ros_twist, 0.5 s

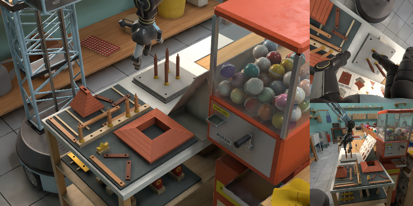R 649 10 1022, -20 1 -98, -44 89 10, 63, tips 0 -44 176, 30 123 159, 0 43 178, -30 122 160. Camera 1872 -1013 2041, -59 52 -62, 68 74 -2

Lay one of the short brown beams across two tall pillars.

twist: {linear: {x: 0.036, y: -0.186, z: -0.124}, angular: {x: -0.05, y: 0.44, z: -0.72}}
gripper: {position: 0.066}
thumb: {thumb_x: 0.000, thumb_y: 0.000, thumb_z: 0.000}
index: {index_x: 0.000, index_y: 0.000, index_z: 0.000}
middle: {middle_x: 0.000, middle_y: 0.000, middle_z: 0.000}
ring: {ring_x: 0.000, ring_y: 0.002, ring_z: -0.002}
